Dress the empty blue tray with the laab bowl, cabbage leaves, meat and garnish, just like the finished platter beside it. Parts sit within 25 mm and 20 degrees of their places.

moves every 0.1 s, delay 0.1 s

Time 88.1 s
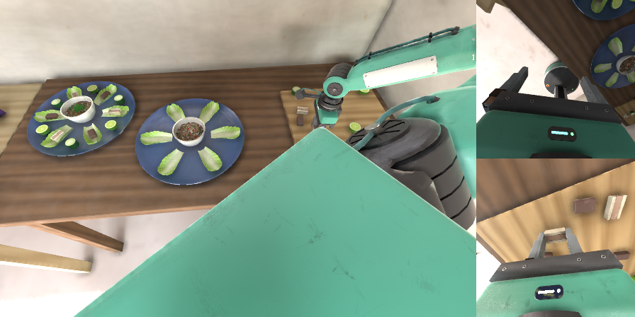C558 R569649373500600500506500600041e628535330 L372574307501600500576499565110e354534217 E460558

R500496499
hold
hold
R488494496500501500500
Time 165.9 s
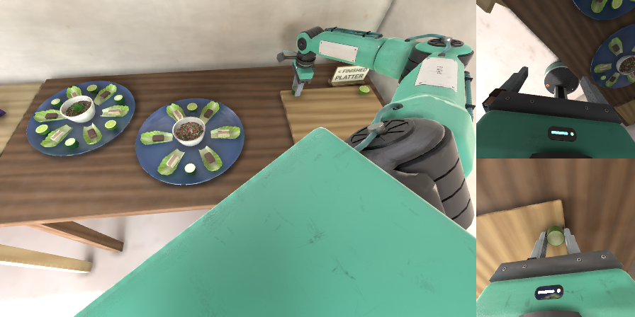C558 R561655431500600500490500599035e607571354 L372574307501600500576499565110e354534216 E460558

R500488498
R500479498
R500476498
R500480499
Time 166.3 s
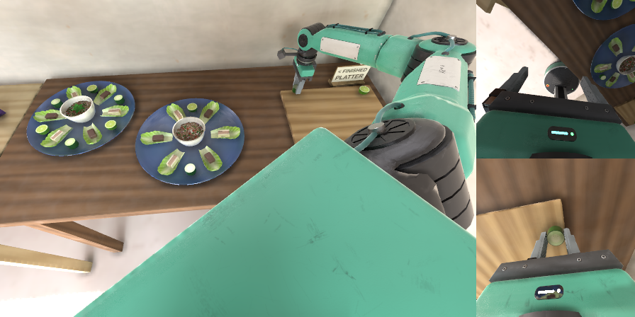C558 R561650431500600500490500599035e608569354 L372574307501600500576499565110e354534216 E460558

R500488499
hold
hold
hold
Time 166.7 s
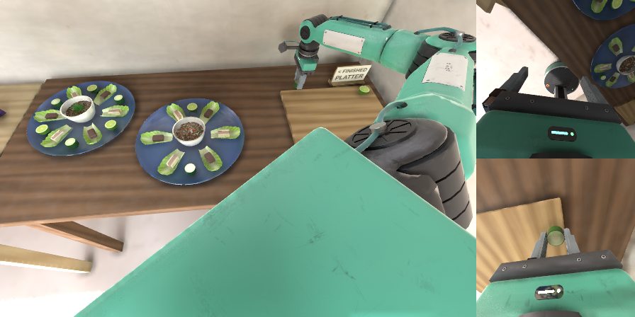C558 R561645431500600500490500599035e608568353 L372574307501600500576499565110e354534216 E460558

R489494493500501500500
R476489487
R460486479500501500500
R448487474500502500500
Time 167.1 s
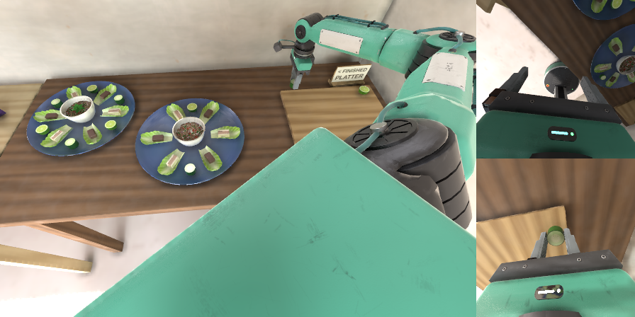C558 R554643428500600500491500600035e608568353 L372574307501600500576499565110e353534216 E460558

R441490470500502500500
R439493469500502500500
R438497469500502501500e476517513
R439499469500502501500e472519514
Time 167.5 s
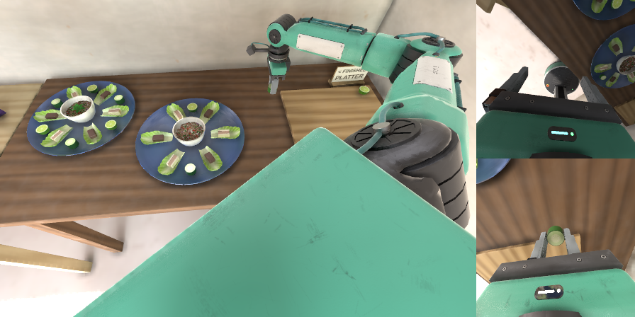C558 R529639416500600500494500600035e603572357 L372574307501600500576499565110e354534216 E460558

R439499469500502500500e467520515
R438499468500502500500
R439500469
R442504470499502501500
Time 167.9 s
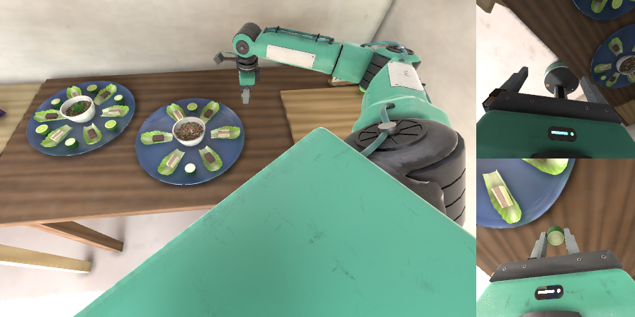C558 R503639403500600500497500600035e590580362 L372574307501600500576499565110e354534216 E460558

R454517476
R468529483500501500500
R485534491
R496532497
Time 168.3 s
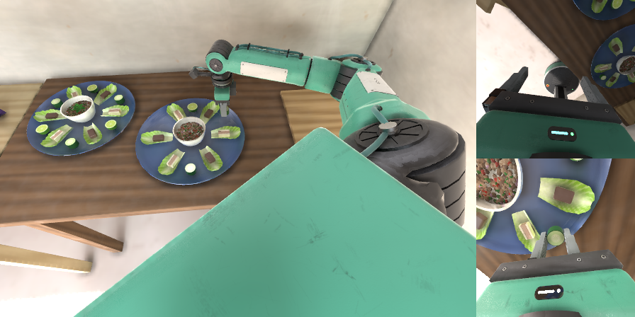C558 R486648394500600500499500600035e576589365 L372574307501600500576499565110e354534216 E460558

R501523500
R501514499
R500506499
hold
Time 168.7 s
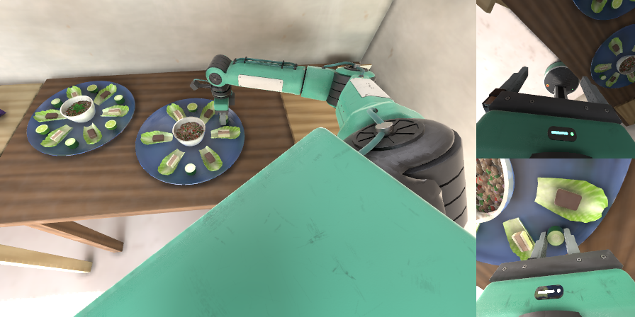C558 R486658394500600500499500600035e574593364 L372574307501600500576499565110e354534216 E460558

hold
hold
hold
R501499499
hold
R501499499
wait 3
R501499499500500500513
hold
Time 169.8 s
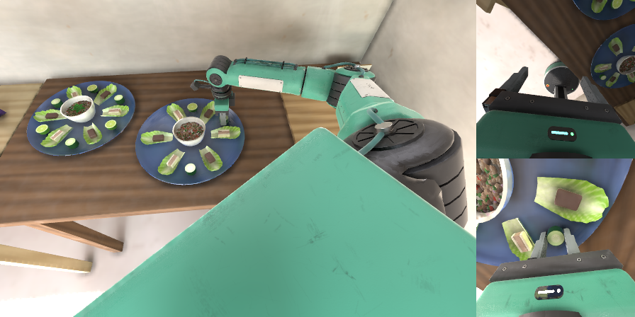C558 R486658394500600500499500600035e574594364 L372574307501600500576499565110e354534216 E460558

hold
hold
R500492499
R500480499
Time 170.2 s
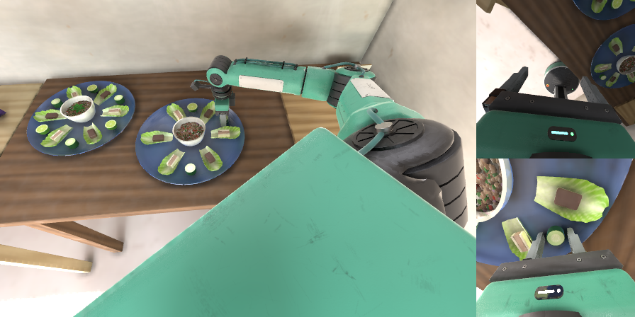C558 R486658394500600500499500600048e574594364 L372574307501600500576499565110e354534216 E460558

R507466497e507483505
R520456493e521477502
R538460489500502500505
R554477484500504500500
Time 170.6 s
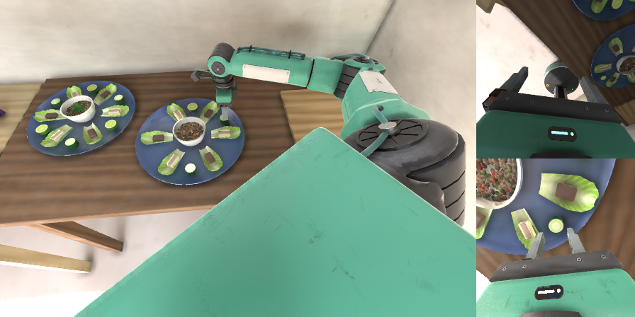C558 R490645393500600500499500600048e580587365 L372574307501600500576499565110e354534216 E460558

R564492481500507500500
R567498481500510500500
R566499481499512500500
R565499481499513500500
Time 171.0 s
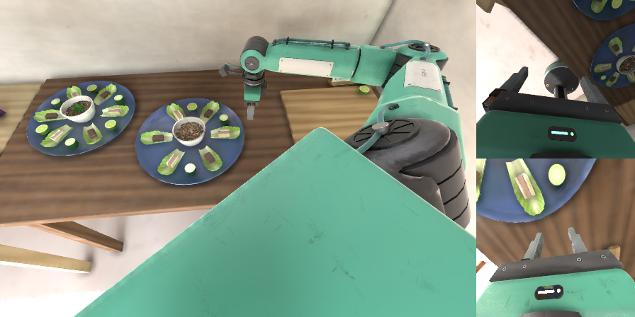C558 R515640386500600501509499600053e603574356 L372574307501600500576499565110e354534216 E460558

R566499480500513499500
R566498480500513499500
R566498480500513500500
R565499481500513500500e519443464
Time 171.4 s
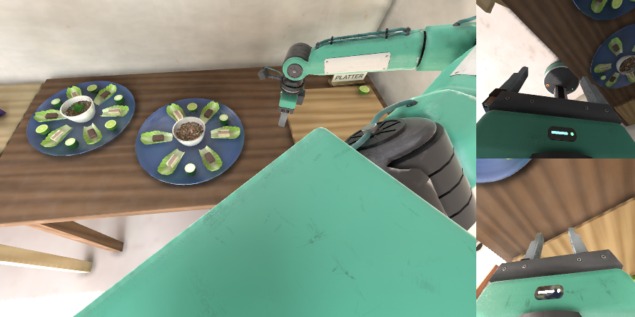C558 R543640378500600500528500596053e621549342 L372574307501600500576499565110e354534216 E460558

R565499481500513500500e515450463
R565499481499512500500
R566499480499512500500
R566499480500513500500
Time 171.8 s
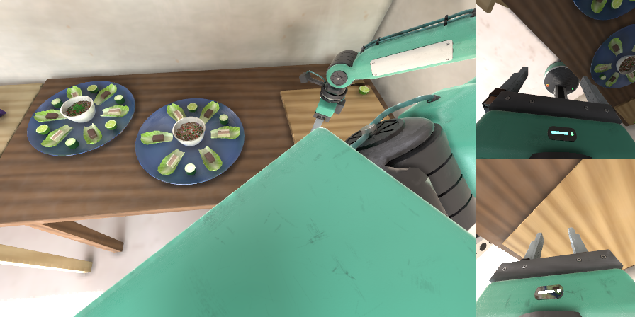C558 R571640371500600500545500589053e628525326 L372574307501600500576499565110e354534217 E460558

R565498481500513500500
R565498481500513499500
R566499481500513499500
R566499481500513500500e506492471
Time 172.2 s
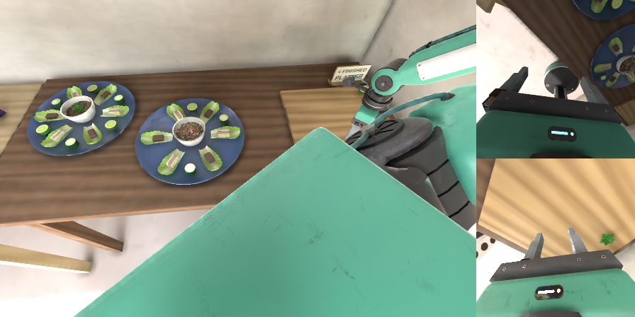C558 R599640363500600500562500579053e629511313 L371574307501600500576499565110e354534217 E460558

R565500481500513500500
R563503481500513500500
R555507484500511499500
R543512487500508499500
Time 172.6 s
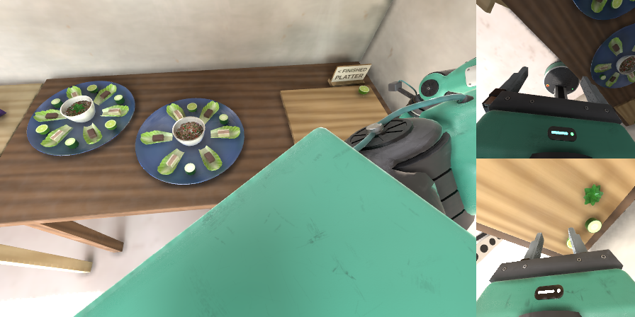C558 R627640356499600500576500565053e632510301 L371574307501600500576499565110e353534217 E460558

R528514491500505499500
R515514495
R506510497500501500500
hold
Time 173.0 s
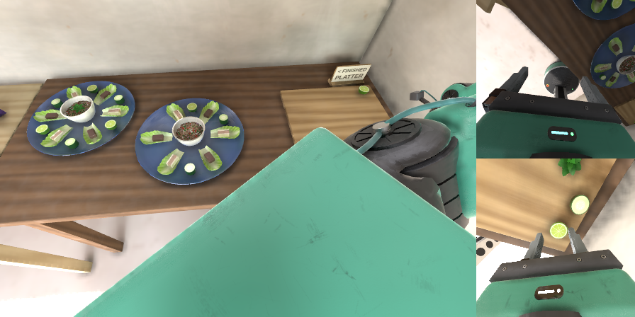C558 R640646352500600500581500559053e635514298 L371574307501600500576499565110e353534217 E460558

hold
hold
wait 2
R499499499
hold
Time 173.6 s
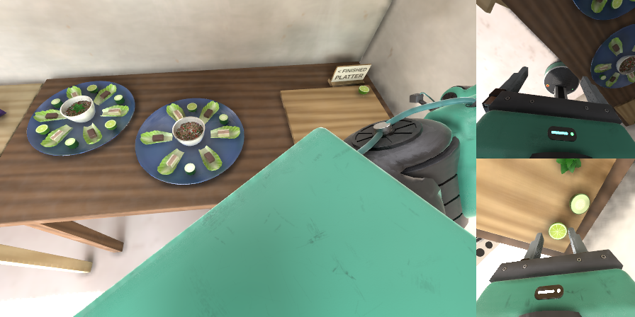C558 R640647352500600500581500558053e635515299 L371574307501600500576499565110e353534217 E460558

hold
hold
R502502500500514500500
R504505501500527500500
R503510500500521500500
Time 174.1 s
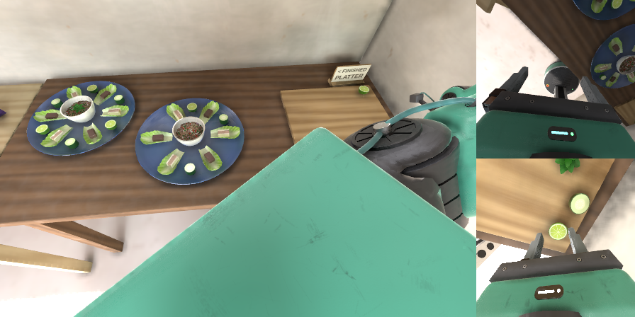C558 R640648352500600500585500552053e635515300 L371574307501600500576499565110e353534217 E460558

R501514499
R500513499
R500509499500500500497
hold
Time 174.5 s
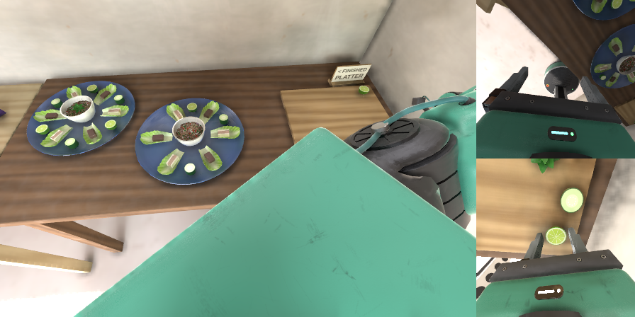C558 R641653352500600500594500535053e635518304 L371574307501600500576499565110e353534217 E460558

R500500498
R500499498500500500497
hold
R500499499500500500497
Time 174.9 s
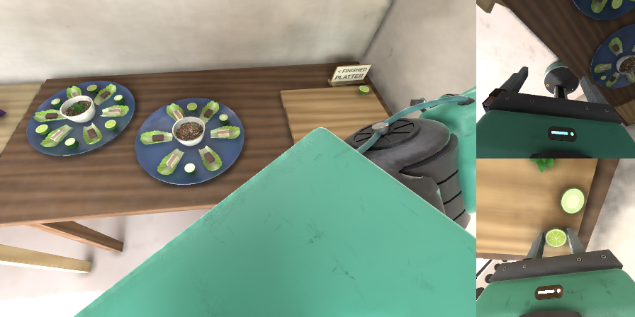C558 R641654352500600500594500535047e635519305 L371574307501600500576499565110e353534217 E460558

hold
R500499499500500500497
hold
R500499498501500500497
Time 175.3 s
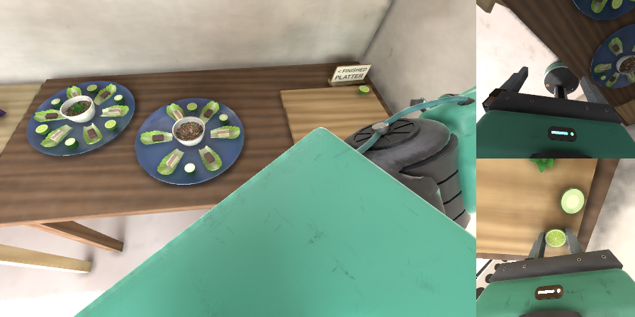C558 R641654352500600500594500535041e635519305 L371574307501600500576499565110e353534217 E460558

hold
hold
R500497499
R500488499
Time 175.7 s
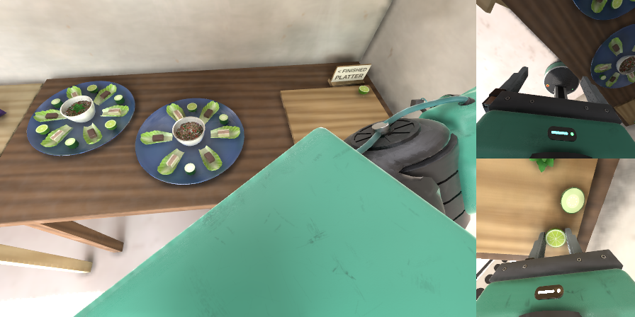C558 R641654352500600500594500535040e635519305 L371574307501600500576499565110e353534217 E460558

R500479499
R500477499
R500481498
R499489499
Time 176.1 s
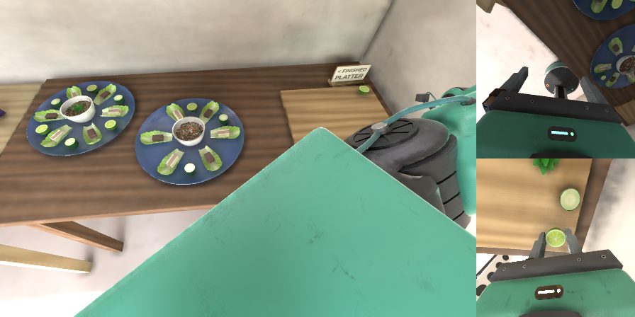C558 R641648352500600500594500535040e634514301 L371574307501600500576499565110e353534217 E460558

hold
hold
hold
R488494499500499500500
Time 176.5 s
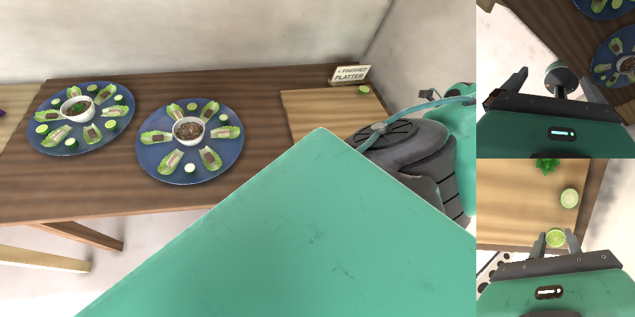C558 R641645352500600500594500535040e634513300 L371574307501600500576499565110e353534217 E460558

R474489499
R456487499500499500500
R443487499500499500500
R435490499500498500500
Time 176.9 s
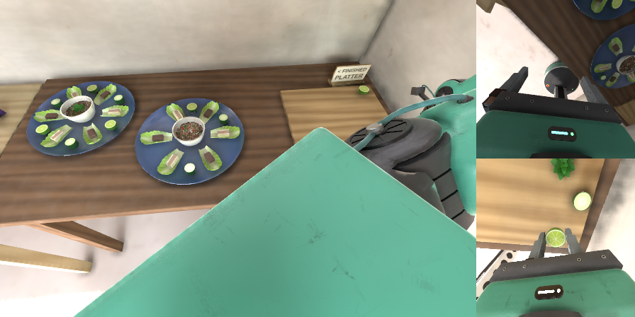C558 R631642352500600500593500536040e631508302 L371574307501600500576499565110e353534217 E460558

R433494499500498500500
R431497499
R431499499500499501500e489503528
R432499498500498501500e497513523
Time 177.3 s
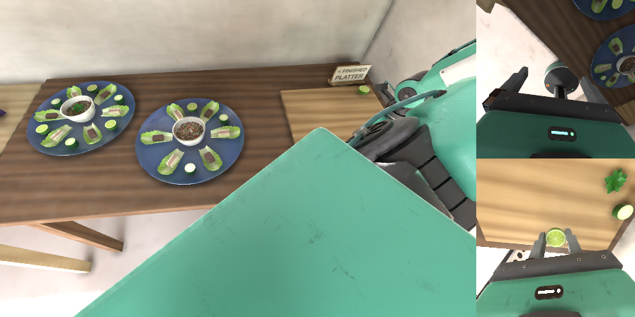C558 R603639352501600500592499538040e622501314 L371574307501600500576499565110e354534217 E460558

R433499498e503523521
R433499499500499501500
R432500500500499501500
R432500499500499500500
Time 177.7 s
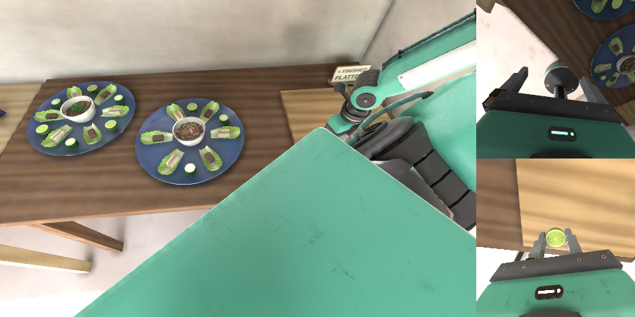C558 R574639352500600500591500541040e622510324 L372574307501600500576499565110e354534217 E460558

R433499499500499500500
R433499499500498501500
R433499499
R432500499500499500500
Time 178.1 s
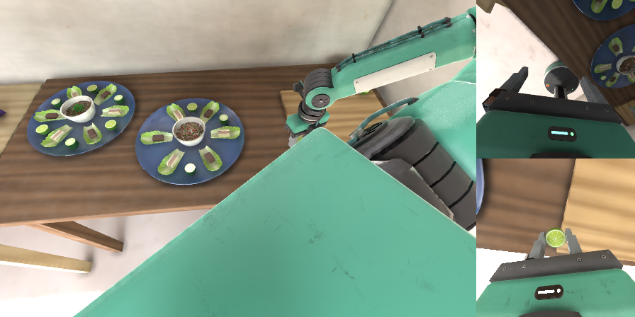C558 R545639352500600500590500543040e623535338 L372574307501600500576499565110e354534217 E460558

R433500500501499500500
R432500499500498500500e449593530
R432499498500498500500e438580527
R431499498
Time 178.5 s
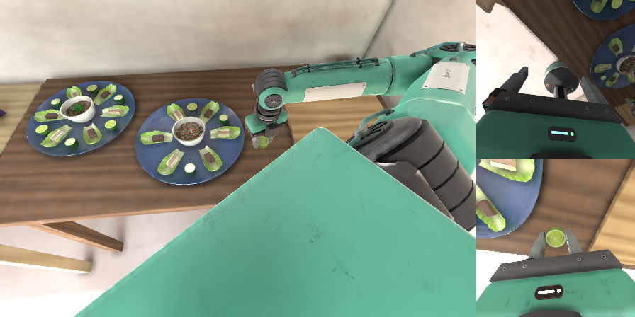C558 R516640352500600500590500544040e609575351 L372574307501600500576499565110e354534217 E460558

R432500498500498500500
R432499499
R432499499500498501500
R432499498e428513513
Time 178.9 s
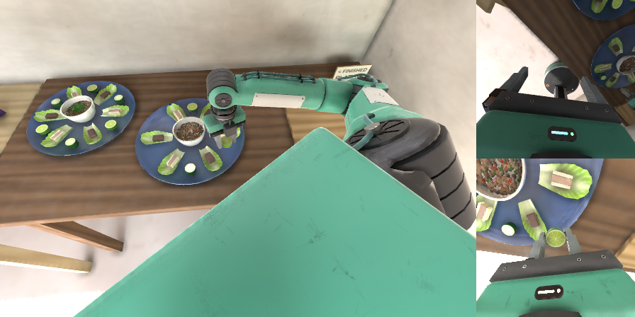C558 R487640353501600500588499547040e578599360 L372574307501600500576499565110e354534216 E460558

R433499499501498501500e431501513
R433499500e432501507
R433500499500499501500
R434501499500498501500
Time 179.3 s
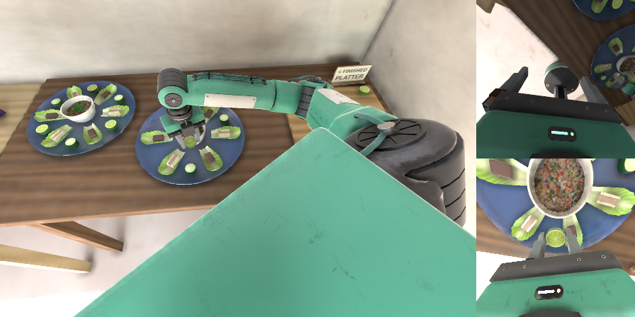C558 R458639352500600500587500549040e549603364 L372574307501600500576499565110e354534216 E460558

R437505500
R451518500
R467531500500499501500
R485535501
